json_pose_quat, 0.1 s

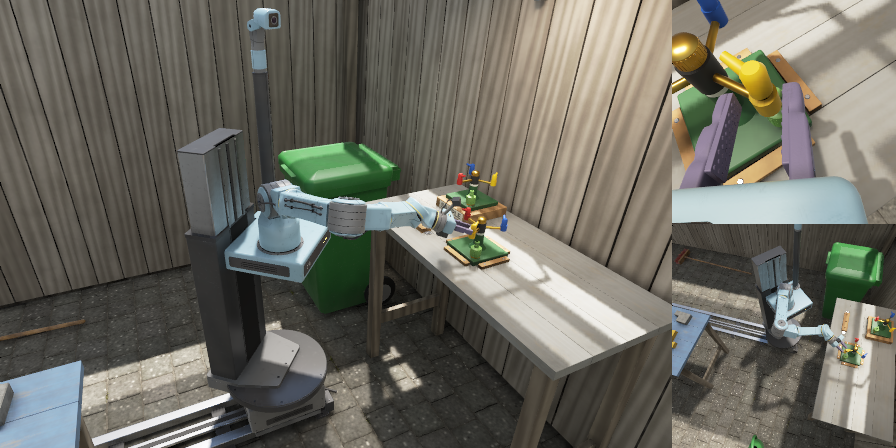R 693 78 126, 93 21 -30, 24 -97 5, 32. Base. Camera 656 -1247 832, -26 84 -48, 96 30 0
{"arm": {"position": [0.693, 0.078, 0.126], "rotation": [0.052, -0.799, -0.112, -0.588], "gripper": 0.032}, "base": [0.000, 0.000, 0.000]}

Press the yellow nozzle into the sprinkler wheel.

{"arm": {"position": [0.677, 0.077, 0.133], "rotation": [0.060, -0.824, -0.171, -0.537], "gripper": 0.028}}
